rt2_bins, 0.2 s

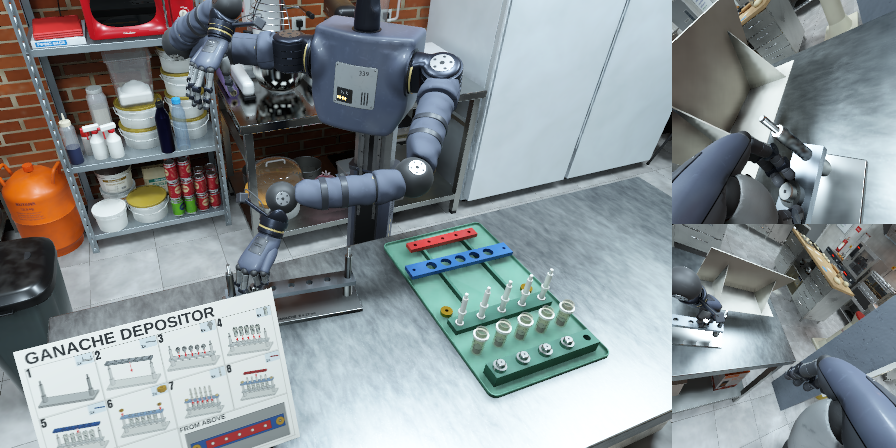R 379 -271 402, 0 0 -100, 100 0 0, 96, tips 15 -12 123, 21 106 124, 4 106 125, -13 107 122, -28 104 102. L 665 -20 91, 1 0 -100, -99 12 -1, 26, tips 16 -25 124, 24 -66 125, 6 -66 125, -10 -43 56, -22 -42 51. Base. Camera 1364 475 914, -74 -31 -60, -40 92 2

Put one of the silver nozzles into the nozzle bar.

0 128 128 128 128 128 128 0 128 128 128 128 128 128 128 128 128 128 128 128 128 128 128 127 128 131 128 128 128 153 128 133 128 128 124 128 128 122 128 128 129 130 128 129 129 128 128 128
